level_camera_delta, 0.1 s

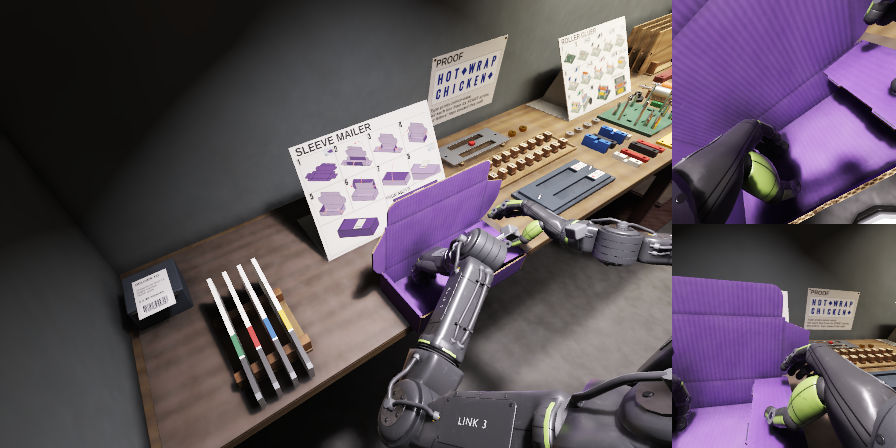R 344 594 583, -65 71 26, -5 -39 92, 58, tips 17 11 125, 21 84 126, 4 85 126, -13 85 122, -28 87 109. L 199 668 488, 8 99 -7, 50 -10 -86, 46, tips 15 -16 125, 22 -77 125, 4 -77 125, -12 -78 122, -27 -80 109. Base. Camera 1495, -5 69 73, 100 7 0

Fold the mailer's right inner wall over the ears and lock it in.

R500502500500500500505t501496499i500500500m500500500r500500500l499499501 L503511495496500498502t500500500i500501500m500498503r500500500l500500500 B500500500
